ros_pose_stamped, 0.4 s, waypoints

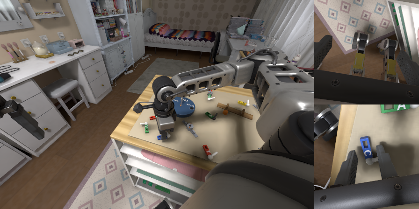R 326 -221 47, 0 0 -100, 92 -39 0, 33. L 378 142 228, 0 0 -100, 0 -100 0, 110. Base. Head -34 41. Camera 109 -48 442, 62 -43 -66, -57 -82 0
right_pose: {position: {x: 0.3262, y: -0.2210, z: 0.0471}, orientation: {x: -0.833, y: -0.554, z: 0.000, w: 0.001}}
right_gripper: {position: 0.0328}
left_pose: {position: {x: 0.3777, y: 0.1417, z: 0.2284}, orientation: {x: 1.000, y: 0.000, z: 0.000, w: 0.000}}
left_gripper: {position: 0.1100}
base: {forward: 0.0000, left: 0.0000, turn_left: 0.000}
head: {pan: -0.602, tilt: 0.722}

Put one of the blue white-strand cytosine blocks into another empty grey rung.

right_pose: {position: {x: 0.3263, y: -0.2212, z: 0.0224}, orientation: {x: -0.833, y: -0.554, z: -0.001, w: 0.001}}
base: {forward: -0.0003, left: 0.0000, turn_left: 0.000}
head: {pan: -0.600, tilt: 0.722}
